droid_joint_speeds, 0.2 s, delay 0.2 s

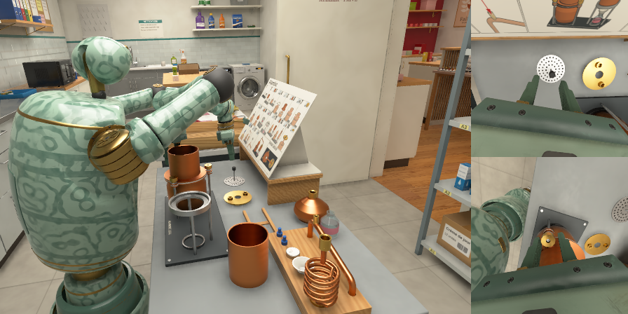R joints 128 -3 -101 109 135 -84 31, 337 74 173, 0 0 -100, 99 16 0, 33. L joints 110 23 -102 80 120 -87 48, 608 98 120, 12 -8 -99, -57 -82 0, 40. Torso joints 222. Base. Camera -23 -925 582, 50 79 -36, 84 -54 -3

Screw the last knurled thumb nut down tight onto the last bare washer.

[-0.19, 0.02, 0.14, 0.00, -0.02, -0.25, -0.84, 0.77, 0.00, 0.01, 0.00, 0.01, 0.00, 0.00, 0.00, 0.64, 0.000, 0.000, 0.000, 0.00]
